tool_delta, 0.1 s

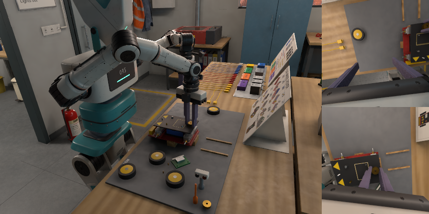R 107 545 886, 0 100 0, 73 0 -68, 27. L 113 482 1147, 0 100 0, -44 0 -90, 128. Base. Camera 658, -2 46 89, 100 5 0

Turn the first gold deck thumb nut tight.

R500500498500500500515 L500500500500500500500 B500500500
